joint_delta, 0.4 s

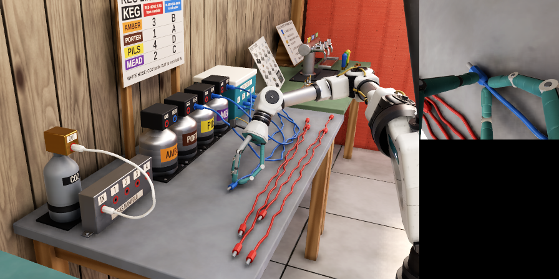R joints 123 87 -117 116 -61 51 -54, 523 -216 17, 24 62 -74, -27 -69 -67, 13, tips 0 -23 200, 7 1 195, -8 0 196. Torso joints 158. Base. Camera 357 980 643, 19 -91 -37, -98 -21 0

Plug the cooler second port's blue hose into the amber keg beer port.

R536534551557401488729499t500501500i486496495m515496494 B500500500
